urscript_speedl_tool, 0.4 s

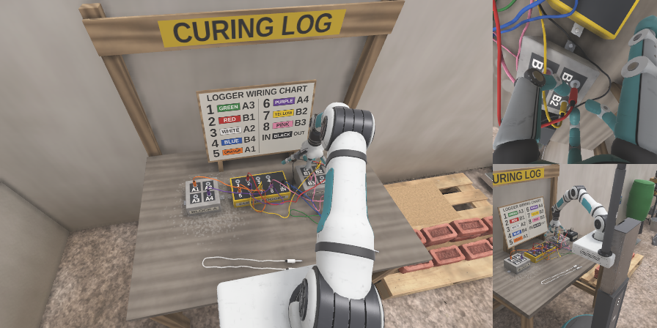R 294 857 721, 1 100 1, 31 -1 95, 34, tips 0 -25 133, 112 -36 130, 15 20 133, -15 20 133, -112 -37 129. Base. Camera 976, 0 76 64, 100 0 0

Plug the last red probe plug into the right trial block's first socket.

speedl(in_tool([-0.006, -0.001, 0.021, 0.00, 0.00, 0.00]), a=5)
rq_move(199)
set_thumb([0.000, 0.000, 0.000])
set_index([0.000, 0.000, 0.000])
set_middle([0.000, 0.000, 0.000])
set_ring([0.000, 0.000, 0.000])
set_little([0.000, 0.000, 0.000])
set_base([0.000, 0.000, 0.000])
